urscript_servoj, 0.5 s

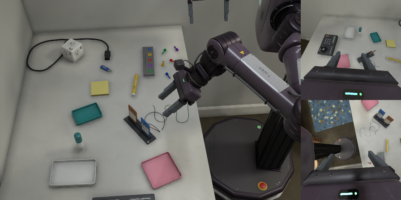R joints 169 8 -145 128 10 44 -54, 312 19 360, -15 32 -94, 99 9 -13, 110. L joints 101 94 -95 143 -78 -37 -31, 426 370 283, 64 27 -72, 29 -95 -10, 66. Torso joints 785. Base. Camera 365 1060 1156, 10 -62 -78, -99 -14 -1
servoj([2.9417, 0.1468, -2.5324, 2.2330, 0.1727, 0.7642, -0.9391]) # right
rq_move(0) # right
servoj([1.7663, 1.6365, -1.6631, 2.4876, -1.3602, -0.6536, -0.5490]) # left
rq_move(102) # left
set_torso([0.785])
set_base([0.000, 0.000, 0.0000])

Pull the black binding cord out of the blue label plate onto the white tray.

servoj([2.9388, 0.1451, -2.5338, 2.2337, 0.1731, 0.7607, -0.9411]) # right
servoj([1.9437, 1.2567, -2.0753, 2.4457, -1.4723, -0.7562, 0.0455]) # left
rq_move(123) # left
set_torso([0.787])
set_base([0.000, 0.000, 0.0002])
